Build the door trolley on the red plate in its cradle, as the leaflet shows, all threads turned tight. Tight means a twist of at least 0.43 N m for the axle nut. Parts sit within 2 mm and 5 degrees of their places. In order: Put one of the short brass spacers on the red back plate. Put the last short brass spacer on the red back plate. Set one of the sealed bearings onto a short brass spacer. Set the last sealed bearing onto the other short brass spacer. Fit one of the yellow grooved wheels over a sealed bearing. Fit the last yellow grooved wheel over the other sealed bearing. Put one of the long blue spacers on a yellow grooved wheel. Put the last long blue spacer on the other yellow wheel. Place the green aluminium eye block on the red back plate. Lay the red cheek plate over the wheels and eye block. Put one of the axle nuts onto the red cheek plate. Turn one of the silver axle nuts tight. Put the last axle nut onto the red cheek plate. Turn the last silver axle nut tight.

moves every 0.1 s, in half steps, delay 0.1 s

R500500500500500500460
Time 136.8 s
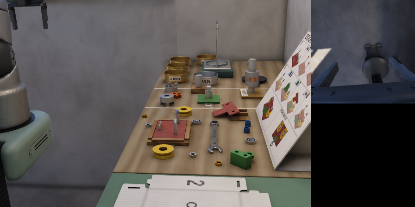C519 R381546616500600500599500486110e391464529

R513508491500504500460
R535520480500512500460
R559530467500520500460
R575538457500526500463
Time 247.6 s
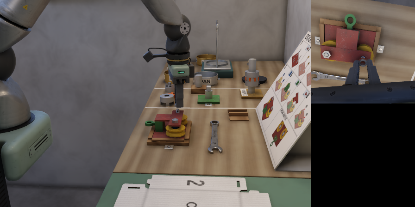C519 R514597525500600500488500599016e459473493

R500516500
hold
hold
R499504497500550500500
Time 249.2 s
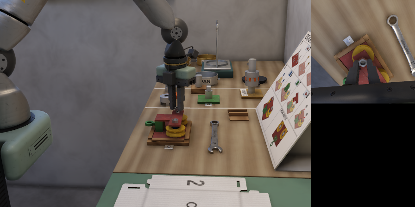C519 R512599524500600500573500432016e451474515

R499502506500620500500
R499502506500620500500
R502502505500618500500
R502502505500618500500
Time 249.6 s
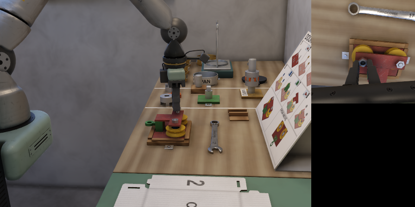C519 R512599525500600500492500400016e448477524

R502502505500620500500e483526547
R503502504500620500500
R504502504500618500500
R504502502500618500500
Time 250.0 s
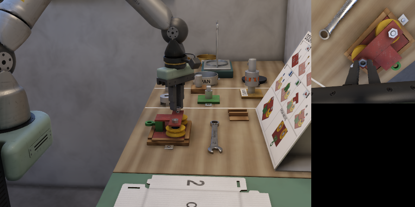C519 R513599526500600500417500444016e444482534

R504502500500620500500
R504502500500620500500
R504502500500618500500e487538543
R504502497500618500500
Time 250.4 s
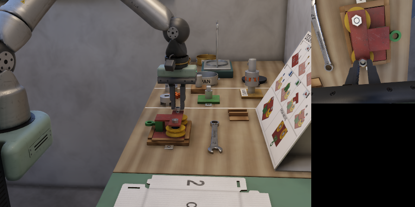C519 R514599526500600500404500530016e442488542

R504502497500620500500
R502500496500620500500
R502500496498610499500
R499500497500568500500
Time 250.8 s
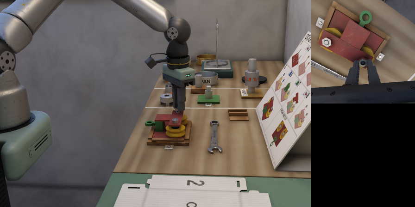C519 R514599525500600500463500593016e440496550

R500500500500524500500
hold
hold
R500500500500500500510
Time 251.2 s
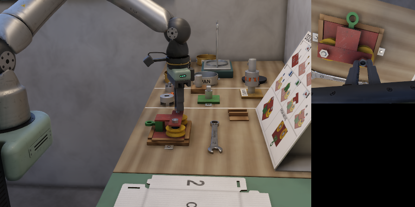C519 R514599525500600500483500598016e439498552

hold
hold
hold
R500500500500490500500
R499500502500450500500e501490494
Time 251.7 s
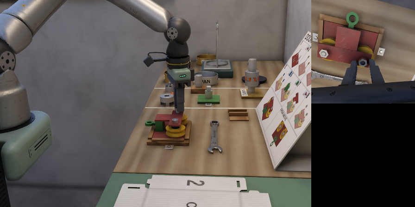C519 R514599525500600500483500599026e439498552

R496500503500406500500
R496500503500386500500
R497500501500382500500
R497500501500382500500
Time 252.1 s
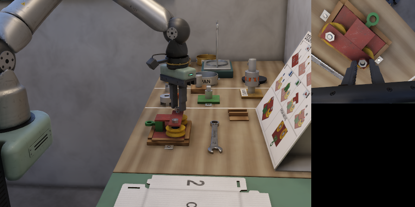C519 R514599526500600500430500572026e440493548

R497500501500382500500
R496498500500382500500e508470466
R496498498500382500500
R496500498500384500500
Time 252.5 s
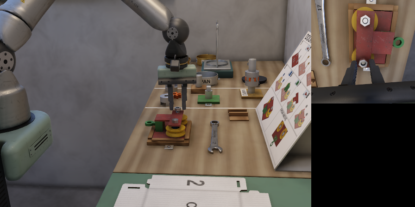C519 R513599526500600500400500490026e442486540

R499500497500384500500
R498500499500382500500
R499500497500382500500
R500500496500382500500
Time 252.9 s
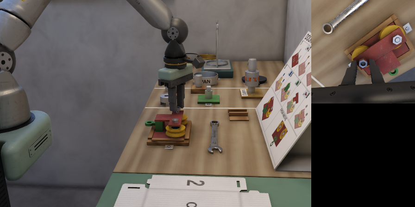C519 R513599525500600500445500416026e445480531

R501498498500382500500
R501498498500382500500
R501500498500382500500
R503500499500384500500
